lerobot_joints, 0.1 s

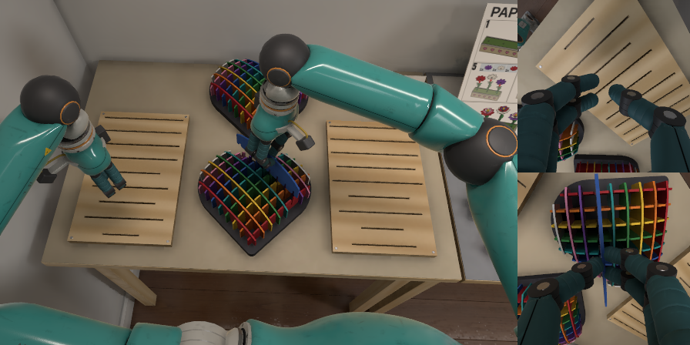R joints 136 11 -70 61 104 -97 -59, 443 189 156, -7 5 -100, -76 64 8, 0, tips 0 -8 145, 12 6 146, -12 7 146. L joints -19 95 67 110 -77 105 72, 358 481 141, 1 0 -100, 64 77 1, 10, tips 0 14 146, 12 -13 146, -12 -13 147. Torso joints 353. Base. Camera 58 170 819, 46 5 -89, 12 -99 1
{"right_j1.pos": 135.7, "right_j2.pos": 11.5, "right_j3.pos": -69.7, "right_j4.pos": 60.9, "right_j5.pos": 104.2, "right_j6.pos": -97.3, "right_j7.pos": -58.8, "right_grip.pos": 0, "right_thumb_x.pos": 0.0, "right_thumb_y.pos": -7.6, "right_thumb_z.pos": 144.5, "right_index_x.pos": 11.5, "right_index_y.pos": 6.5, "right_index_z.pos": 146.2, "right_middle_x.pos": -11.5, "right_middle_y.pos": 6.7, "right_middle_z.pos": 145.7, "left_j1.pos": -18.8, "left_j2.pos": 94.5, "left_j3.pos": 66.8, "left_j4.pos": 110.4, "left_j5.pos": -77.1, "left_j6.pos": 105.2, "left_j7.pos": 72.5, "left_grip.pos": 8, "left_thumb_x.pos": 0.0, "left_thumb_y.pos": 13.9, "left_thumb_z.pos": 145.7, "left_index_x.pos": 11.5, "left_index_y.pos": -12.8, "left_index_z.pos": 146.3, "left_middle_x.pos": -11.5, "left_middle_y.pos": -12.9, "left_middle_z.pos": 146.5, "t1.pos": 353.5, "forward.pos": 0.0, "left.pos": 0.0, "turn_left.pos": 0.0}

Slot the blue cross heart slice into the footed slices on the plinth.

{"right_j1.pos": 135.3, "right_j2.pos": 11.7, "right_j3.pos": -70.1, "right_j4.pos": 62.2, "right_j5.pos": 103.5, "right_j6.pos": -96.6, "right_j7.pos": -57.9, "right_grip.pos": 0, "right_thumb_x.pos": 0.0, "right_thumb_y.pos": 10.6, "right_thumb_z.pos": 134.1, "right_index_x.pos": 11.5, "right_index_y.pos": -9.6, "right_index_z.pos": 138.2, "right_middle_x.pos": -11.5, "right_middle_y.pos": -7.4, "right_middle_z.pos": 138.7, "left_j1.pos": -18.8, "left_j2.pos": 94.5, "left_j3.pos": 66.8, "left_j4.pos": 110.4, "left_j5.pos": -77.1, "left_j6.pos": 105.2, "left_j7.pos": 72.5, "left_grip.pos": 8, "left_thumb_x.pos": 0.0, "left_thumb_y.pos": 13.6, "left_thumb_z.pos": 145.8, "left_index_x.pos": 11.5, "left_index_y.pos": -12.8, "left_index_z.pos": 146.2, "left_middle_x.pos": -11.5, "left_middle_y.pos": -12.5, "left_middle_z.pos": 146.5, "t1.pos": 353.5, "forward.pos": 0.0, "left.pos": -0.1, "turn_left.pos": 0.0}
